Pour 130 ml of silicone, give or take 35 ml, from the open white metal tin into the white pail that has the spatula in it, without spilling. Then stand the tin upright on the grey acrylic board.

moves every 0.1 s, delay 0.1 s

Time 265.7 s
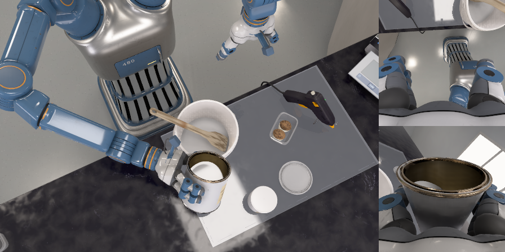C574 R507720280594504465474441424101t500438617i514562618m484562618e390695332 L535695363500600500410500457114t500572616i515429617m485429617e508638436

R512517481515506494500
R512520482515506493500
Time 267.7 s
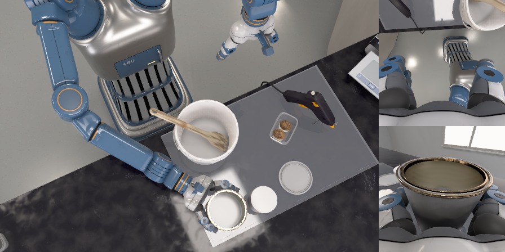C574 R522753263585508448448499415104t500437616i514564618m484563618e415727334 L535695363500600500410500457114t500572616i515429617m485429617e508638436

Rt500498501i500502501m500502501
Rt500495500i500504500m500502501
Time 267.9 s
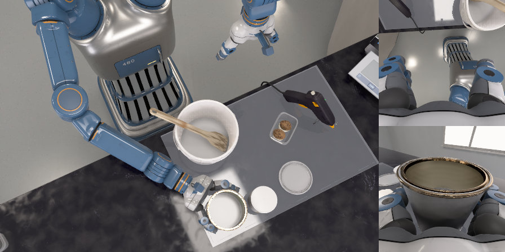C574 R522753263585509448448499415106t500436616i514565618m484564618e415727333 L535695363500600500410500457114t500572616i515429617m485429617e508638436

Rt500494500i501504500m501505500
Rt500495499i501504499
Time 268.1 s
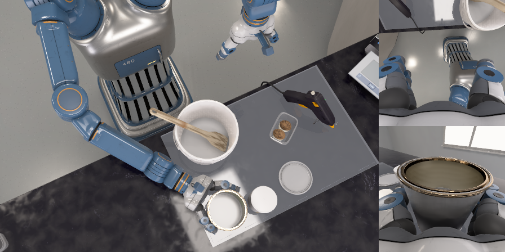C574 R522753263585509448448499415110t500434617i514568618m484566618e415727333 L535695363500600500410500457114t500572616i515429617m485429617e508638436

Rt500497499i501502500
R499499501
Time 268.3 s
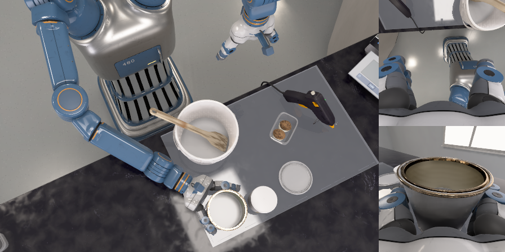C574 R522753263585509448448499415114t500430616i515571617m484570618e415727333 L535695363500600500410500457114t500572616i515429617m485429617e508638436

R495497503
R490494507t500499500i500498501
